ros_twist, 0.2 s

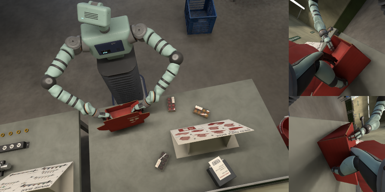R 540 -124 819, 47 5 -88, -5 100 3, 5, tips 10 34 104, 18 51 105, 4 52 105. L 510 103 838, 15 -18 -97, -9 98 -20, 57, tips 13 -8 105, 18 -78 106, 3 -78 106. Base. Camera 1011 179 2096, -44 -1 -90, 17 98 -9

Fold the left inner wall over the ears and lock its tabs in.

right_twist: {linear: {x: 0.000, y: 0.000, z: 0.000}, angular: {x: 0.00, y: 0.00, z: 0.00}}
right_gripper: {position: 0.000}
right_thumb: {thumb_x: 0.000, thumb_y: 0.000, thumb_z: 0.000}
right_index: {index_x: 0.000, index_y: 0.000, index_z: 0.000}
right_middle: {middle_x: 0.000, middle_y: 0.000, middle_z: 0.000}
left_twist: {linear: {x: 0.003, y: 0.016, z: -0.010}, angular: {x: 0.15, y: -0.30, z: 0.04}}
left_gripper: {position: 0.039}
left_thumb: {thumb_x: 0.000, thumb_y: 0.000, thumb_z: 0.000}
left_index: {index_x: 0.000, index_y: 0.007, index_z: 0.000}
left_middle: {middle_x: 0.000, middle_y: 0.005, middle_z: 0.000}
cmd_vel: {linear: {x: 0.000, y: 0.000}, angular: {z: 0.00}}
